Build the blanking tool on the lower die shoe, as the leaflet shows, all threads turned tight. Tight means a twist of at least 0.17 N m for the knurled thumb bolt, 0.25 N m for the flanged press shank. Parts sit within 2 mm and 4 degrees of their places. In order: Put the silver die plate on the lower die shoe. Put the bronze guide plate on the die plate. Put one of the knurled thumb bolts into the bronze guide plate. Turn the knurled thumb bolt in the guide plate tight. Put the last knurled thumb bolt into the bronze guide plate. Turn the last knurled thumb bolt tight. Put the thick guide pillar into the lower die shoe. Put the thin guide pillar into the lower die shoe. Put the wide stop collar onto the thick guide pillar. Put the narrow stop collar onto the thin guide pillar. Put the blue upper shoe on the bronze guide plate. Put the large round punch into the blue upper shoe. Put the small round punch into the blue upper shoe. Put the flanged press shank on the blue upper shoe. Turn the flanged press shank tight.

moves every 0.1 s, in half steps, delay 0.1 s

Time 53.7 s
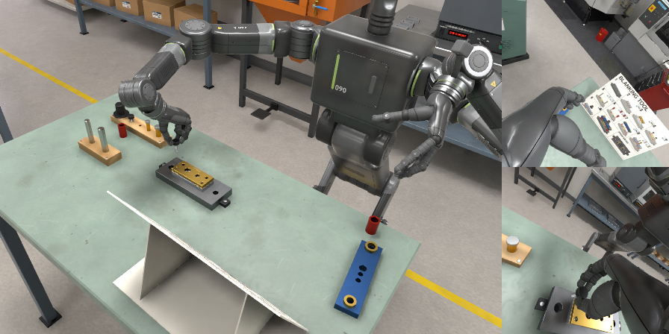C539 R455675491500600500573500568014t515530624i524559625m506560626r490543556l478542551e467618542 L575613408412547497476460588096t515512623i521394624m504394625r487393622l472396602e665631408

R525496471500462500500e507488467
R525502473500466500500e507488467
R517512481500476502500e506486473
R510524490500486500500e505494479
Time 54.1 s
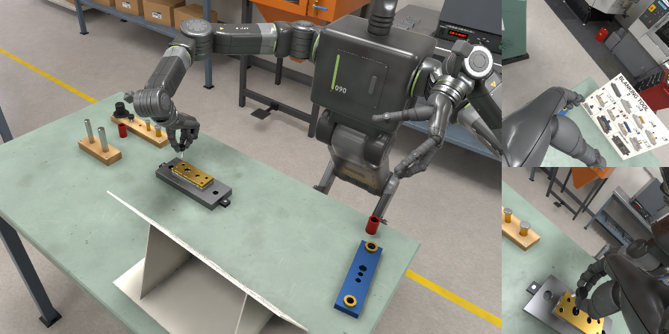C539 R460676485500600500553500585014t515530624i524559625m506560626r490543556l478542551e468615534 L575613408412547497476460588096t515512623i521394624m504394625r487393622l472396602e665631408

R505518497500494500500t502513496m500491496e503498488
R502506500
hold
hold
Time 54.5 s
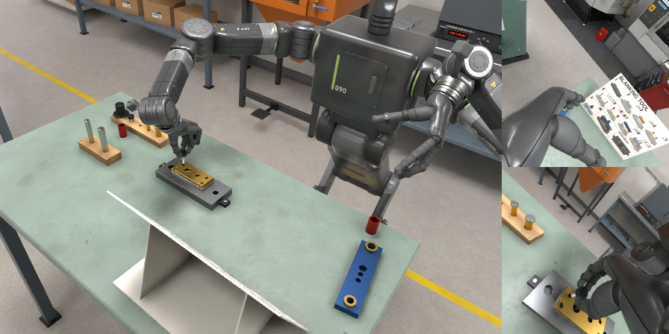C539 R461679484500600500549500587014t515530624i524559625m506560626r490543556l478542551e469614531 L575613408412547497476460588096t515512623i521394624m504394625r487393622l472396602e665631408

hold
hold
R500500502
R499502504
R499504504
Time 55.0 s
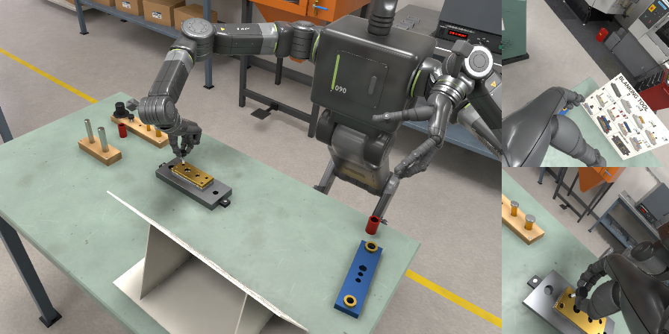C539 R461680484500600500549500587014t515530624i524559625m506560626r490543556l478542551e469614532 L575613408412547497476460589096t515512623i521394624m504394625r487393622l472396602e665631408

R500508502
R500510502
R502510502
R502508502
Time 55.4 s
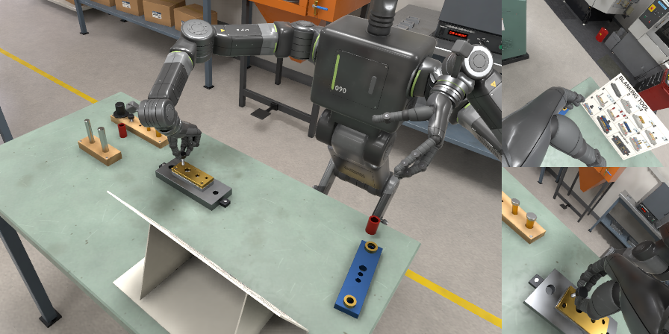C539 R460682484500600500549500587014t515530624i524559625m506560626r490543556l478542551e469615532 L575613408412547497476460588096t515512623i521394624m504394625r487393622l472396602e665631408

R502508502
R502508502
R502510502
R500510500
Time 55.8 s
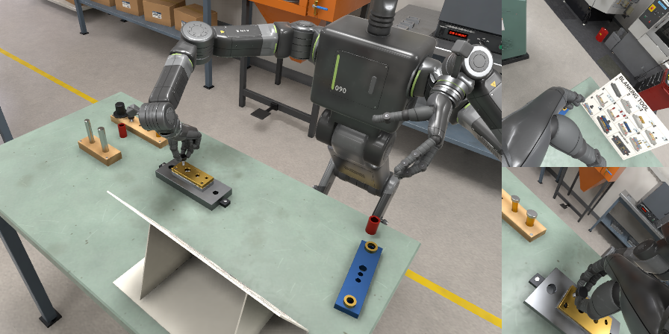C539 R460684485500600500549500587014t515530624i524559625m506560626r490543556l478542551e469617531 L575613408412547497476460588096t515512623i521394624m504394625r487393622l472396602e665631408

R500510500
R502508502
R502508502t500514496m500492497
R502510502
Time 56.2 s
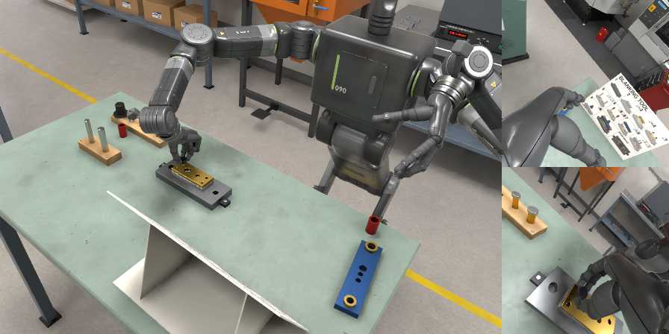C539 R460687484500600500549500587014t515530624i524559625m506560626r490543556l478542551e469618531 L575613408412547497476460588096t515512623i521394624m504394625r487393622l472396602e665631408

R502510502
hold
R502498502t500515496i498493498m500491496
R502498500t500516496i498492498
hold
